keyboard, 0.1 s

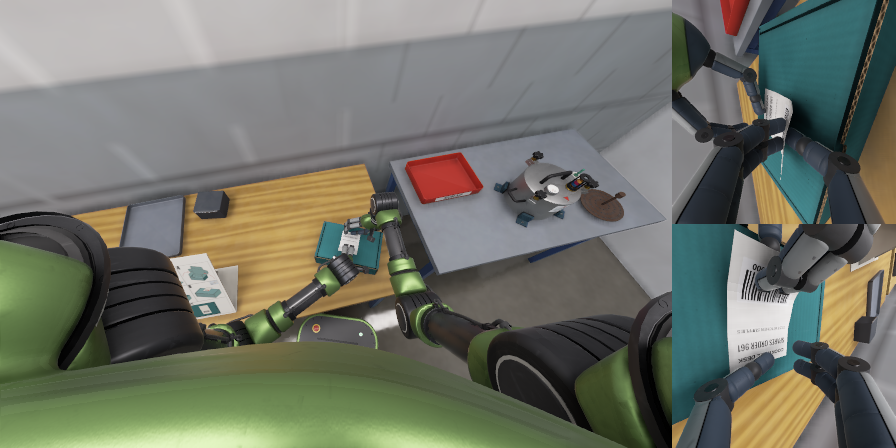R 59 840 403, -67 74 3, -74 -67 4, 20, tips 0 -19 146, 12 18 147, -12 17 147. L 49 845 320, 16 60 78, -13 80 -59, 0, tips 0 7 145, 12 -5 146, -12 -6 145. Base. Camera 952, 0 89 46, 100 0 0

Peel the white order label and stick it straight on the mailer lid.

R> a1 f1 L> r1
